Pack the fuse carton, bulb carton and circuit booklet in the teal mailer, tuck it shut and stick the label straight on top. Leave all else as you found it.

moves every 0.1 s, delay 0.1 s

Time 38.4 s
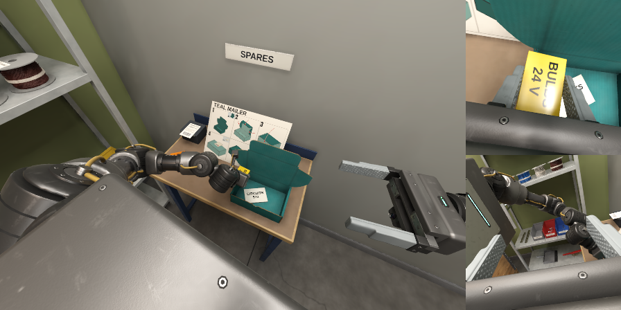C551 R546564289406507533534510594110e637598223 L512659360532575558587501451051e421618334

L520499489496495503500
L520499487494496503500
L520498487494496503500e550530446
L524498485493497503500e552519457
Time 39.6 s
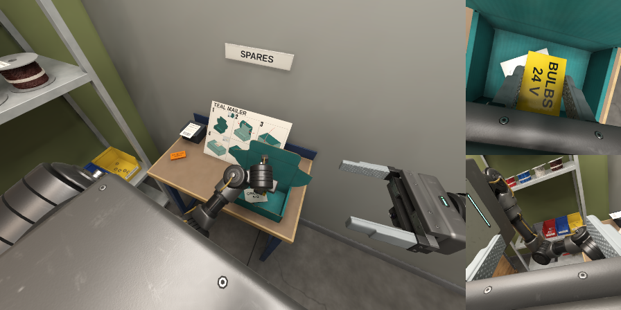C551 R546564289406507533534510594110e638598223 L532663347518591538590500457051e465641291

L502508502
L503518503
L503531505
L502538506500501499500
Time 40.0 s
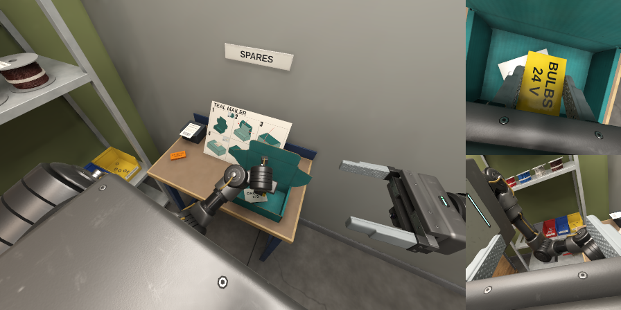C551 R546564289406507533534510594110e637598224 L532669348518591538590500457051e460641299

L501538506
L501532504
L501524501500500500500
L501518500
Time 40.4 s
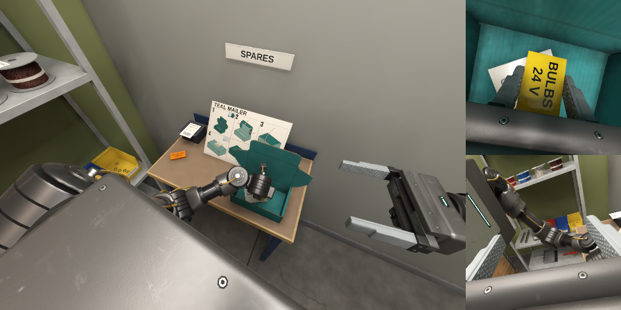C551 R546564289406507533534510594110e637598223 L533682350518590538590500457051e451636313

L501515499
L500514500500500500514
hold
L499506501
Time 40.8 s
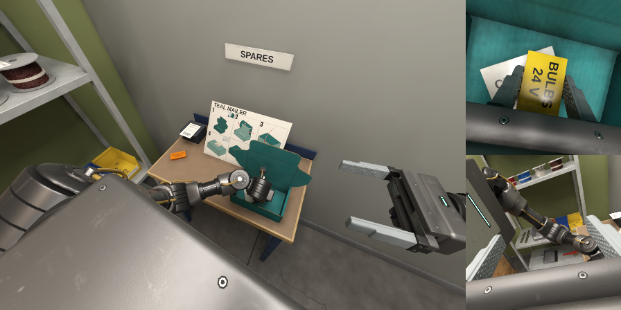C551 R546564289406507533534510594110e637598223 L533687350518590539590500457065e449633319

hold
hold
hold
hold
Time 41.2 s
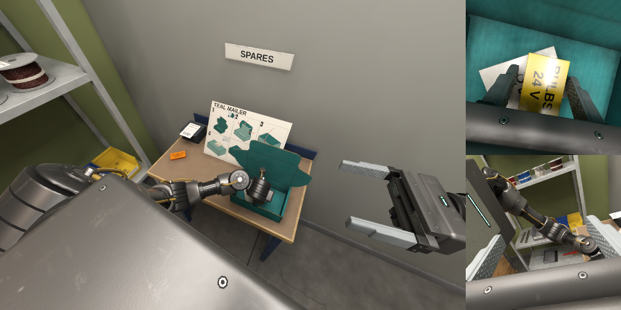C551 R546564289406507533534510594110e637598223 L533687350518590539590500457065e449633319

hold
hold
L500488499
L500473498
L500456498501501499500
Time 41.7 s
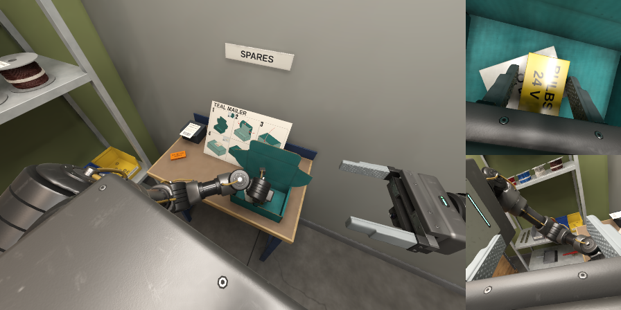C551 R546564289406507533534510594110e637598223 L533684350518590538590500457065e451635315

L496449501503502499500
L484455509509503498500
L472468517514505497500
L462482523515506497500
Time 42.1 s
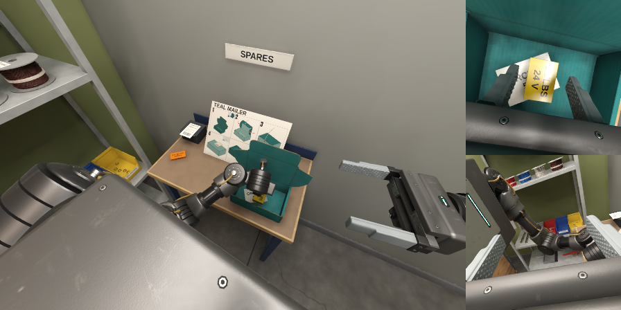C550 R546564289406507533533510594110e637598224 L529668352522587544589501454065e450639306

L459492523512506496500
L455497521508505496500
L448497520506505497500
L445495519503506497503
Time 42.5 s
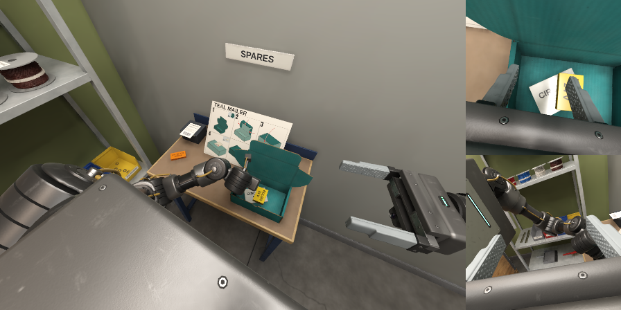C551 R546564289406507533534510594110e638598223 L515664359529578555585504448065e422622330

L442493519502506497500
L442493520500507497500
L443494522499508498500
L445496524498510498500
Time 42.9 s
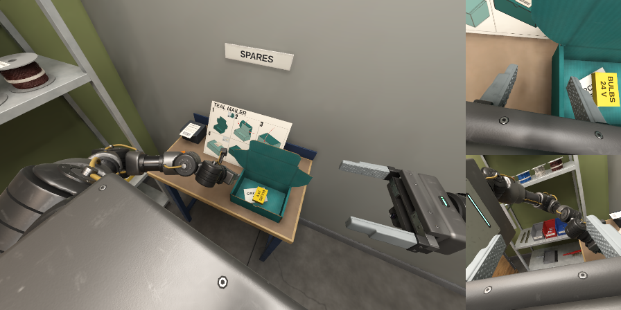C551 R546564289406507533534510594110e637598223 L493661367536576554581503442068e395600335

L448500526498512498500
L449504528497514498503
L451508530496516499500
L451511531496518499500
